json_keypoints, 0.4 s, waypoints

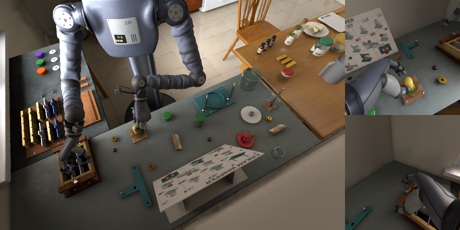R 628 -212 921, 48 32 -82, 63 -77 7, 60, tips 15 9 124, 23 84 126, 6 84 125, -10 41 66, -21 39 60. L 415 -3 856, 15 -35 -93, -94 -35 -2, 34, tips 15 -20 124, 23 -68 126, 6 -70 125, -10 -43 56, -22 -42 51. Base. Camera 835 191 1655, -50 -1 -86, 5 100 -4
{"right": {"points": [570.3, -250.9, 1019.1, 603.1, -181.6, 918.6, 653.4, -243.2, 924.1], "thumb": [14.7, 9.3, 124.2], "index": [23.4, 83.9, 125.6], "middle": [6.3, 84.0, 125.1], "ring": [-9.5, 40.7, 65.7], "little": [-21.3, 39.0, 59.7]}, "left": {"points": [397.0, 38.8, 967.2, 389.3, -12.4, 855.6, 440.2, 6.4, 856.7], "thumb": [15.4, -19.8, 124.4], "index": [23.3, -68.1, 125.9], "middle": [6.5, -70.1, 125.3], "ring": [-10.0, -43.2, 55.9], "little": [-21.8, -41.7, 51.0]}, "base": [0.0, 0.0, 0.000]}

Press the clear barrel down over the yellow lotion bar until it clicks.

{"right": {"points": [570.2, -250.6, 1019.4, 602.9, -181.3, 918.8, 653.4, -243.1, 924.4], "thumb": [14.8, 9.0, 124.2], "index": [23.3, 83.9, 125.7], "middle": [6.3, 84.1, 125.2], "ring": [-9.6, 40.7, 65.1], "little": [-21.1, 39.1, 59.2]}, "left": {"points": [397.6, 115.6, 994.0, 384.1, 50.7, 882.2, 470.0, 101.4, 887.0], "thumb": [15.4, 0.2, 124.5], "index": [23.4, -93.9, 125.0], "middle": [6.5, -94.4, 125.3], "ring": [-9.9, -40.8, 63.2], "little": [-21.4, -39.7, 57.2]}}
